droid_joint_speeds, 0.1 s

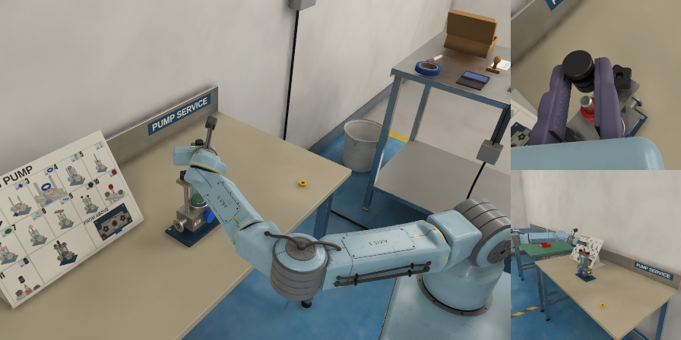R joints -47 90 -92 82 -134 -32 63, 750 -42 1070, 52 -82 -26, -84 -54 1, 21. Torso joints 595. Base. Camera 220 840 1752, 32 -74 -59, -90 -42 5

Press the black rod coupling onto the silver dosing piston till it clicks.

[-0.02, 0.05, -0.01, -0.03, 0.01, -0.05, 0.06, 0.84, -0.001, 0.000, 0.000, 0.00]
